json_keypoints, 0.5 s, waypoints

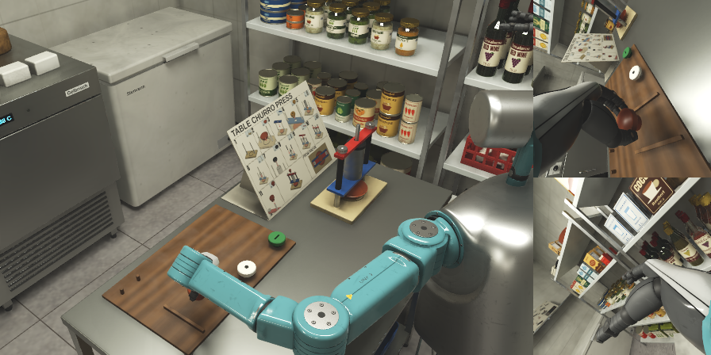R 499 -316 547, 87 50 3, 50 -86 -2, 96, tips 15 -12 123, 21 106 124, 4 106 125. L 344 645 102, 23 23 -94, -73 68 -1, 41, tips 16 -19 124, 24 -75 125, 5 -75 125. Base. Camera -438 817 991, 74 -33 -59, -41 -91 0
{"right": {"points": [395.5, -376.3, 543.3, 470.3, -266.0, 548.2, 528.4, -366.4, 545.8], "thumb": [15.0, -12.0, 123.1], "index": [21.2, 105.6, 124.3], "middle": [4.0, 106.3, 125.3]}, "left": {"points": [316.0, 617.2, 215.5, 321.9, 665.7, 101.8, 366.2, 624.3, 102.6], "thumb": [15.5, -19.2, 124.3], "index": [23.8, -75.0, 125.4], "middle": [5.3, -74.6, 124.8]}, "base": [0.0, 0.0, 0.000]}

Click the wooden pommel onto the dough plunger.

{"left": {"points": [390.3, 455.0, 286.3, 406.8, 496.5, 172.6, 436.1, 461.2, 173.2], "thumb": [19.0, -57.4, 110.8], "index": [21.6, -54.0, 120.2], "middle": [5.2, -54.7, 117.8]}}
